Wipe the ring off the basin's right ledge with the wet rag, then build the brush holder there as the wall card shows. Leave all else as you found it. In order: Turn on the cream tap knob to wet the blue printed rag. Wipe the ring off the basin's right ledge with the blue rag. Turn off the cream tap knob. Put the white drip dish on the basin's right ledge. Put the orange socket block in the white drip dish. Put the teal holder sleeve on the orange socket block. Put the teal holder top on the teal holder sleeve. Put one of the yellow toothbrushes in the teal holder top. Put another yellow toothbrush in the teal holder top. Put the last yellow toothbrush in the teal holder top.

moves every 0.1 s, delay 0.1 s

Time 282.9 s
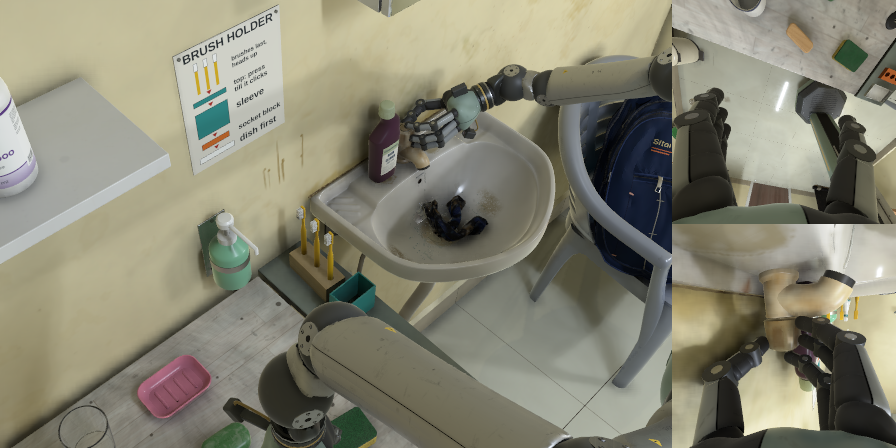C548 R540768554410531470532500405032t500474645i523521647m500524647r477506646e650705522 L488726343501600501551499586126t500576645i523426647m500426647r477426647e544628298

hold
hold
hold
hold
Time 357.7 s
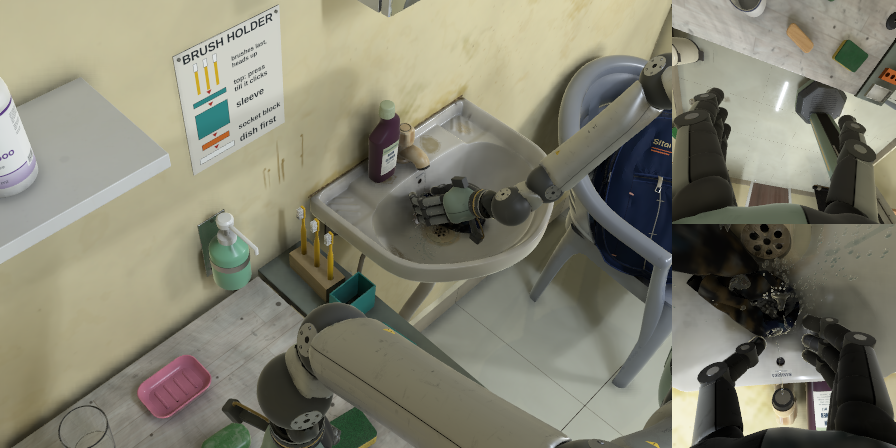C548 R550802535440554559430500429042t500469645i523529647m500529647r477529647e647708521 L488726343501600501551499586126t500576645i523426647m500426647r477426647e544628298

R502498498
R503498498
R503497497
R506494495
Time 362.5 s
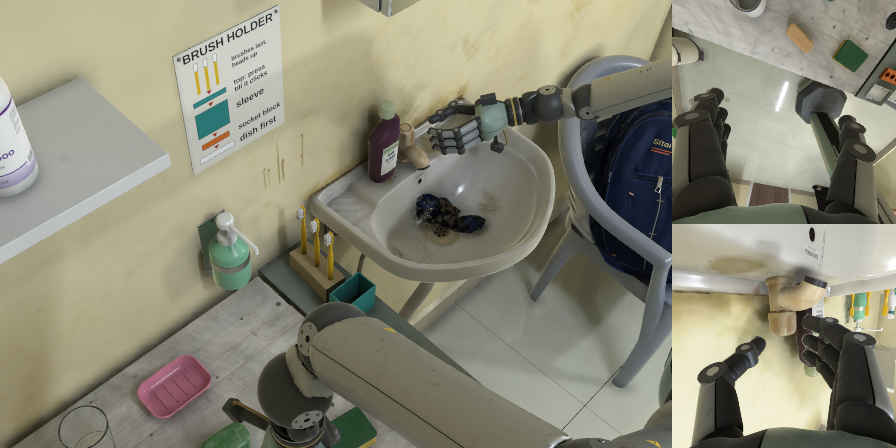C548 R552767553405530499501500400042t500469645i523529647m500529647r477529647e673695524 L488726343501600501551499586126t500576645i523426647m500426647r477426647e544629298

hold
hold
hold
hold
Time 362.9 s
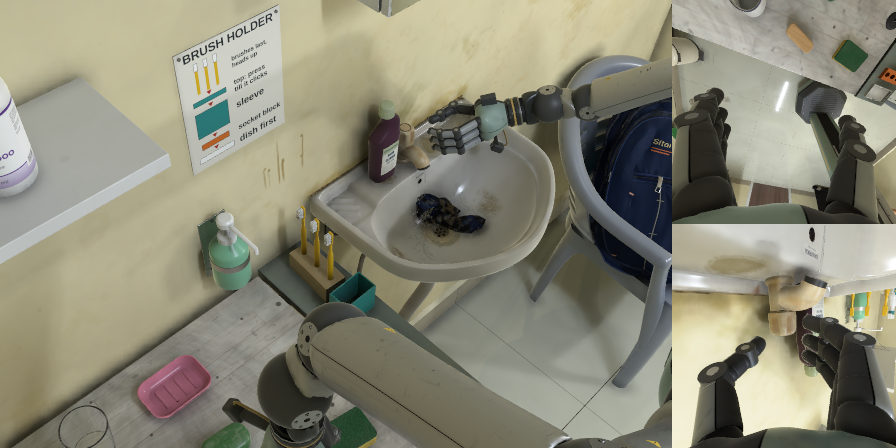C548 R552767552405530499501500400042t500469645i523529647m500529647r477529647e673695524 L488726343501600501551499586126t500576645i523426647m500426647r477426647e544629298

hold
hold
hold
hold
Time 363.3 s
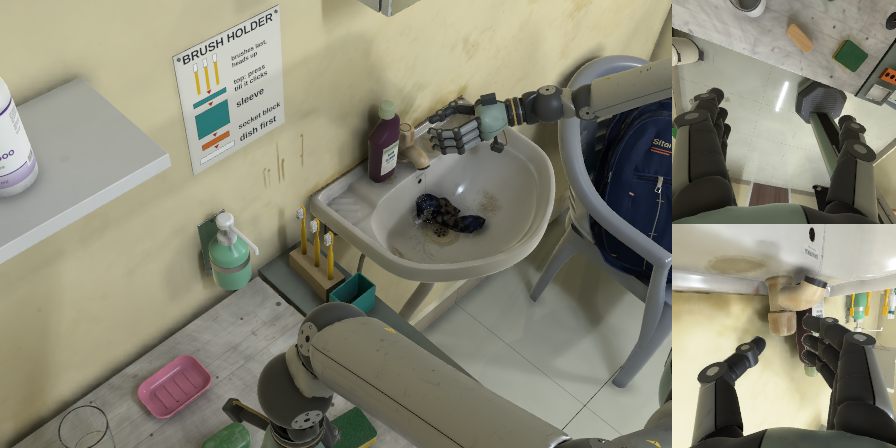C548 R552767552405530499501500400042t500469645i523529647m500529647r477529647e673695524 L488726343501600501551499586126t500576645i523426647m500426647r477426647e544629298

hold
hold
hold
hold
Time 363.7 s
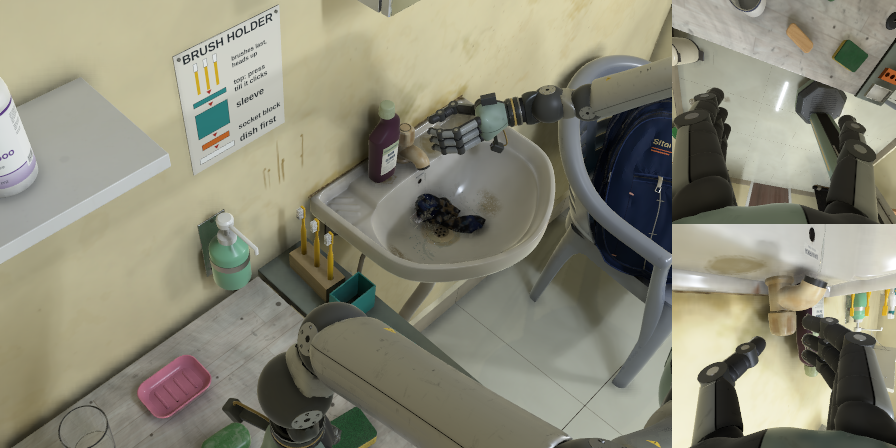C548 R552767552405530499501500400042t500469645i523529647m500529647r477529647e673695524 L488726343501600501551499586126t500576645i523426647m500426647r477426647e544629298

hold
hold
hold
hold
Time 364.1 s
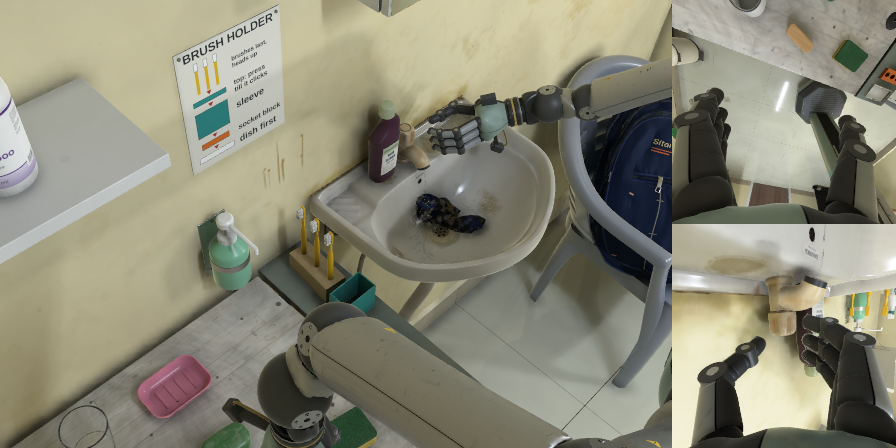C548 R552767552405530499501500400042t500469645i523529647m500529647r477529647e673695524 L488726343501600501551499586126t500576645i523426647m500426647r477426647e544629298

hold
hold
hold
hold
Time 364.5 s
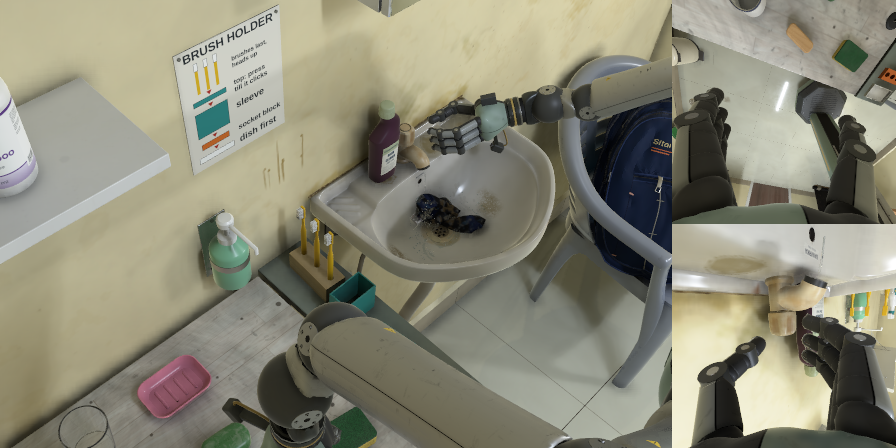C548 R552767552405530499501500400042t500469645i523529647m500529647r477529647e673695524 L488726343501600501551499586126t500576645i523426647m500426647r477426647e544629298

hold
hold
hold
hold
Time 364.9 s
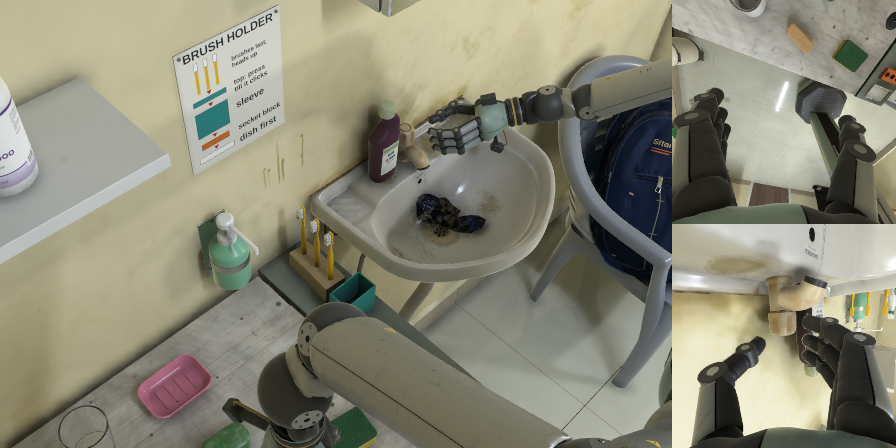C548 R552767552405530499501500400042t500469645i523529647m500529647r477529647e673695524 L488726343501600501551499586126t500576645i523426647m500426647r477426647e544629298

hold
hold
hold
hold
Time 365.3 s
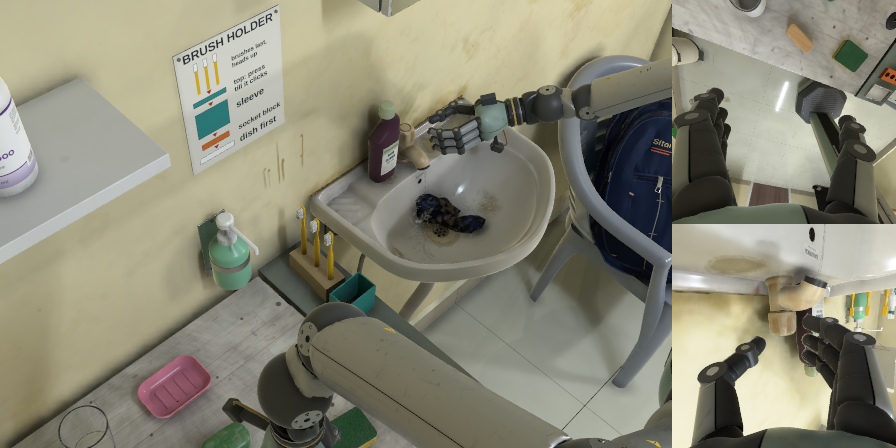C548 R552767552405530499501500400042t500469645i523529647m500529647r477529647e673695524 L488726343501600501551499586126t500576645i523426647m500426647r477426647e544629298

R494499499
R487500499
R479501499501501499500
R475501500501502499500
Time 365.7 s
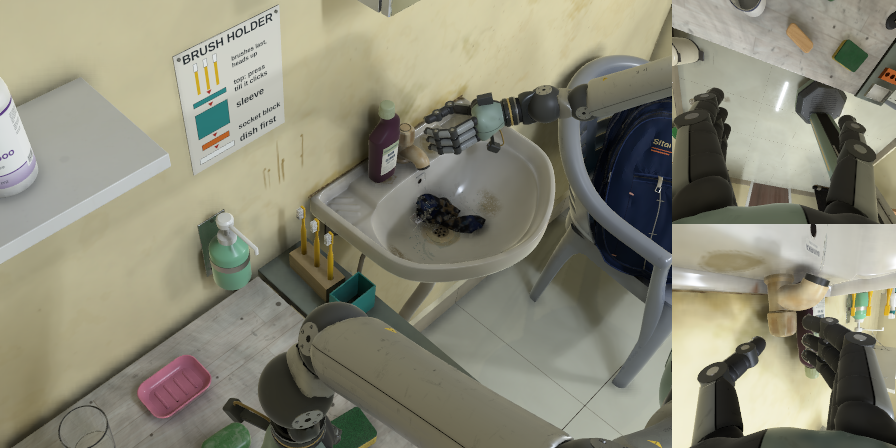C548 R549767552405530499501500400042t500469645i523529647m500529647r477529647e671696524 L488726343501600501551499586126t500576645i523426647m500426647r477426647e544629298

R478500499
R486500499500501500500e482502501
R493499499
R498498499
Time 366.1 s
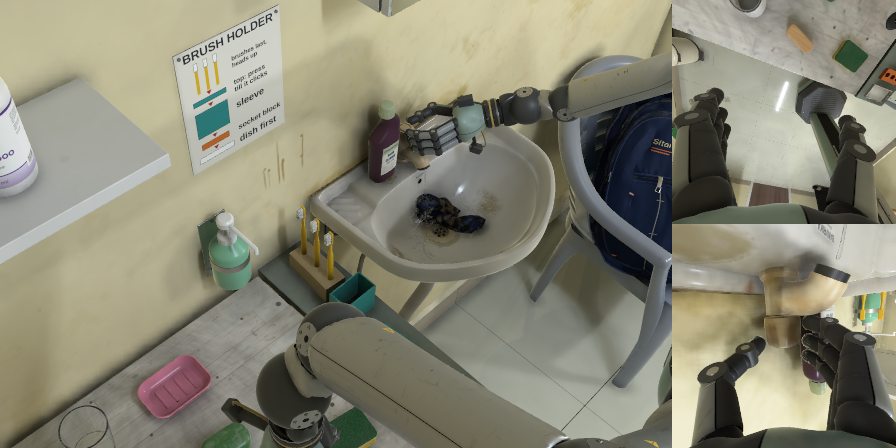C548 R540768553405531501499500400042t500469645i523529647m500529647r477529647e663698524 L488726343501600501551499586126t500576645i523426647m500426647r477426647e544629298

R501499500
hold
hold
hold
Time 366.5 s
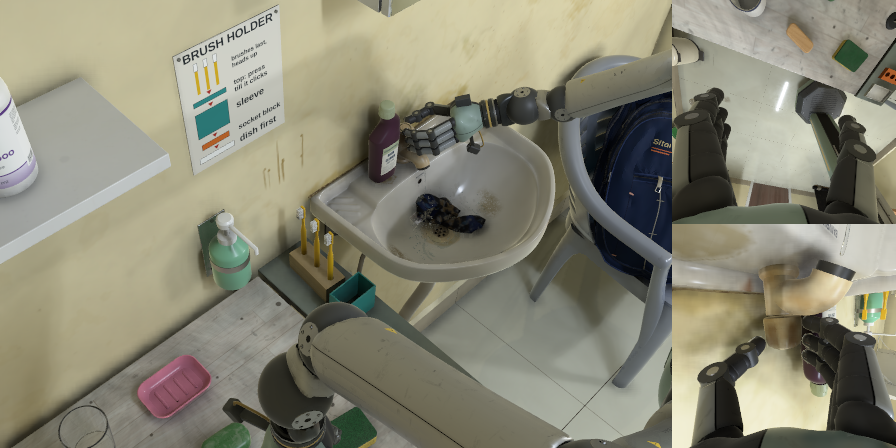C548 R539768553405531501499500400042t500469645i523529647m500529647r477529647e662697524 L488726343501600501551499586126t500576645i523426647m500426647r477426647e544629298

hold
hold
hold
hold
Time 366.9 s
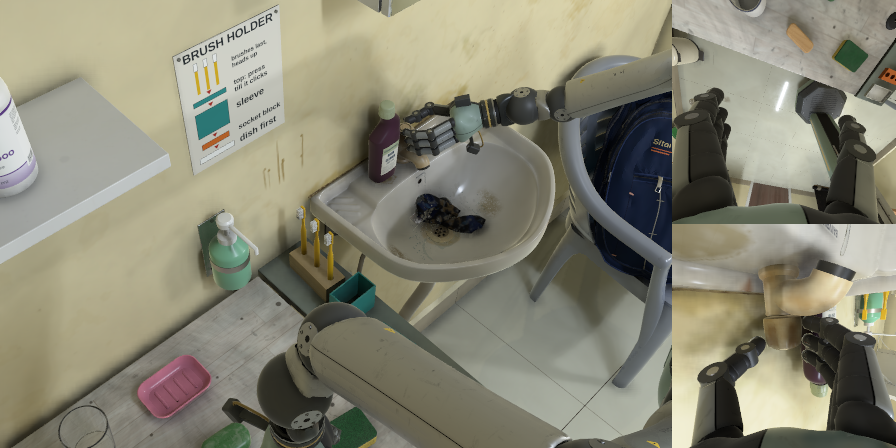C548 R539768553405531501499500400042t500469645i523529647m500529647r477529647e662697524 L488726343501600501551499586126t500576645i523426647m500426647r477426647e544629298

hold
hold
hold
hold
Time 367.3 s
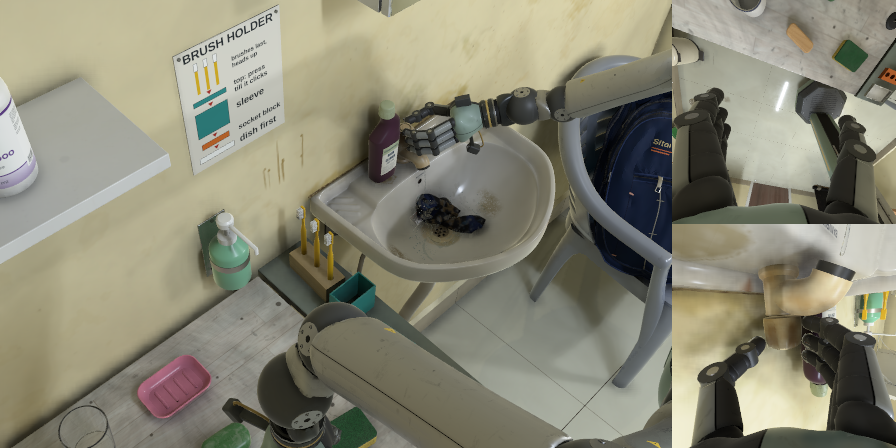C548 R539768553405531501499500400042t500469645i523529647m500529647r477529647e662697524 L488726343501600501551499586126t500576645i523426647m500426647r477426647e544629298

hold
hold
hold
hold
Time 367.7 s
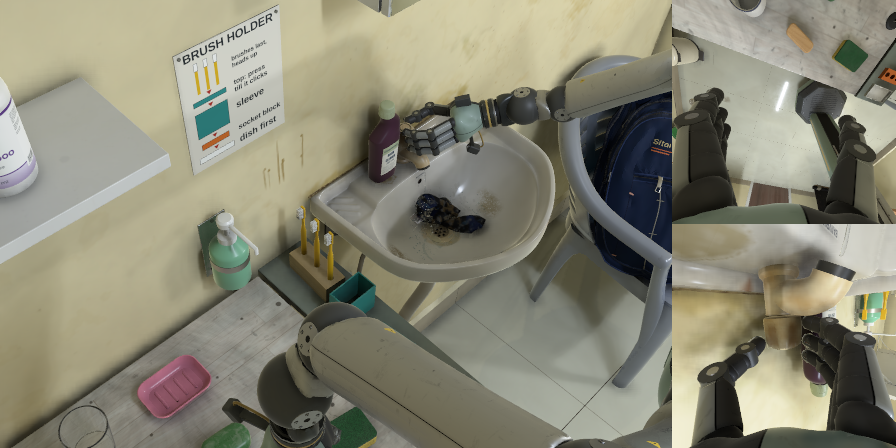C548 R539768553405531501499500400042t500469645i523529647m500529647r477529647e662697524 L488726343501600501551499586126t500576645i523426647m500426647r477426647e544629298

hold
hold
hold
hold
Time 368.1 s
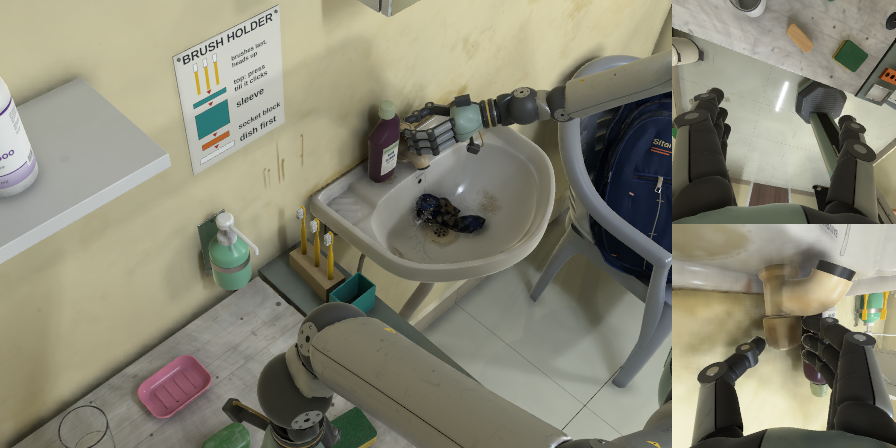C548 R539768553405531501499500400042t500469645i523529647m500529647r477529647e662697524 L488726343501600501551499586126t500576645i523426647m500426647r477426647e544629298

hold
hold
Ri500499500r500499500
Rt500504500i500496500m500496500r500496500
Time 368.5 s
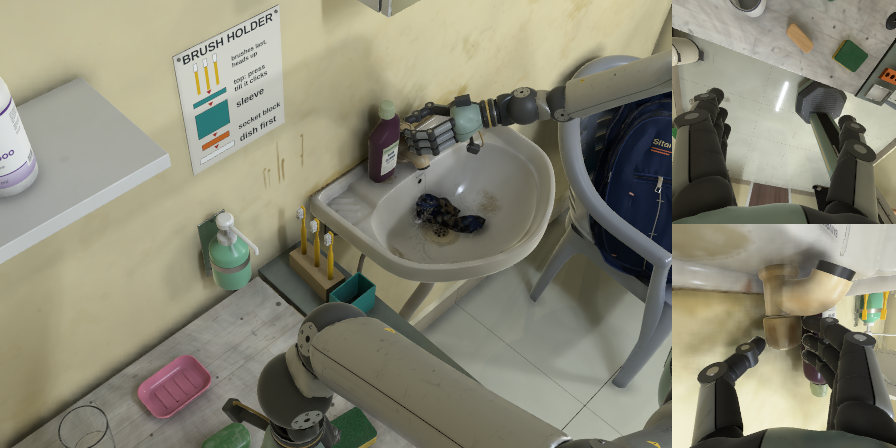C548 R539768553405531501499500400042t500469645i523529647m500529647r477529647e662697524 L488726343501600501551499586126t500576645i523426647m500426647r477426647e544629298

Rt500505500i500495500m500495500r500494500
Rt500505500i500495500m500495500r500494500
Rt500500499i500495500m500499500r500494500
Rt500499500i500495500r500494500
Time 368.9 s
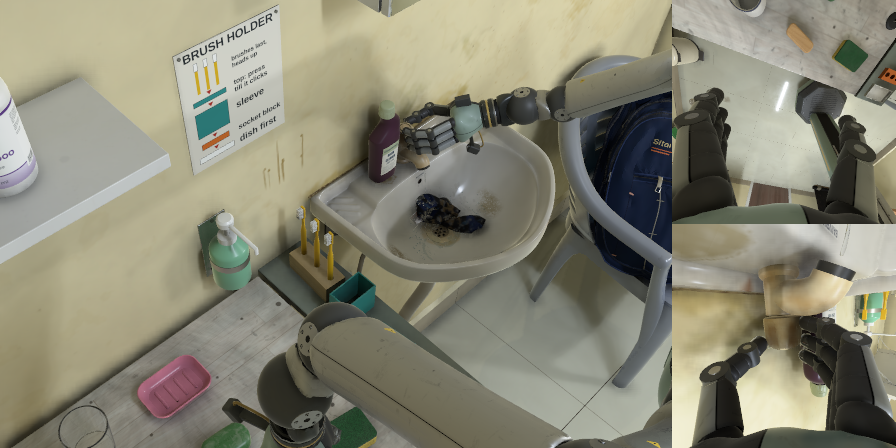C548 R539768553405531501499500400038t500471645i523525647m500527647r477524647e662697524 L488726343501600501551499586126t500576645i523426647m500426647r477426647e544629298

Ri500495500r500494500
R500499499i500499500r500494500
Rr500494500
Rr500494500
